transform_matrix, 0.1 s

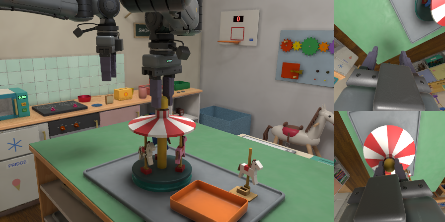R 282 -10 222, 0 0 -100, 100 2 0, 30. L 281 241 263, 0 0 -100, -71 -71 0, 63. Base. Camera -203 -550 398, 66 71 -27, 73 -68 1
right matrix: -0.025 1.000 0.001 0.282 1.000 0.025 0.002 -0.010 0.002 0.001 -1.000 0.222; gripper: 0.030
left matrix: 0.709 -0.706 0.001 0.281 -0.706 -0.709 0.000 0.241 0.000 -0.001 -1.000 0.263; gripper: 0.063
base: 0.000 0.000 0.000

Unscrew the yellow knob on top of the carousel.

right matrix: -0.484 0.875 0.000 0.282 0.875 0.484 0.002 -0.011 0.002 0.001 -1.000 0.216; gripper: 0.016
